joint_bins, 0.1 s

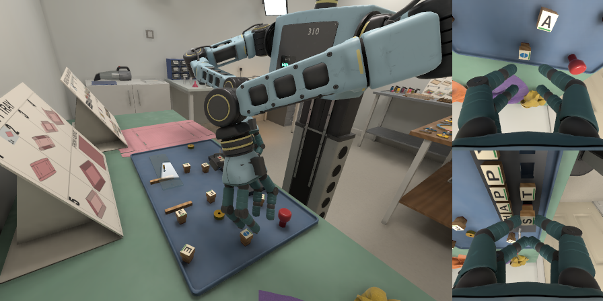R joints 69 31 -100 122 -117 58 93, 306 43 72, -1 42 -91, -100 -3 0, 14, tips 19 -15 130, 19 15 131, -19 6 127, -19 -4 127. L joints 92 37 -116 96 -98 89 -107, 452 251 82, -10 40 -91, -97 -23 0, 31, tips 19 24 131, 19 -23 131, -19 -23 131, -19 23 131. Torso joints 728. Base. Camera 671 471 374, -49 -75 -44, -85 52 6

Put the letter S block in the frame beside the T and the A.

128 128 128 128 127 128 128 0 128 128 128 128 128 128 128 128 128 128 128 128 127 128 128 127 127 127 128 71 128 128 128 128 128 128 128 128 128 128 128 128 128 128 128 128
